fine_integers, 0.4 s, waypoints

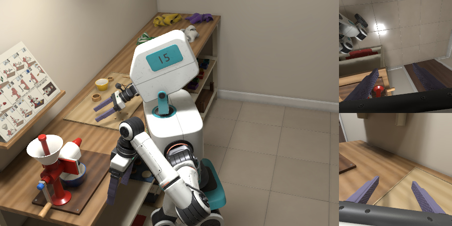R 375 -525 69, 90 5 -43, 4 -100 -2, 98. L 296 345 319, 30 0 -95, 48 86 15, 102. Base. Camera 242 1307 1264, -12 -82 -56, -98 19 -7
37493,-52504,6885,-26181,-387,-16568,9800,29636,34469,31923,7422,27447,1076,10192,0,0,0

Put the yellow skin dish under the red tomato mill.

31804,-66923,7650,-27636,3953,-17278,9800,29638,34488,31924,7421,27450,1075,10192,17,4,3
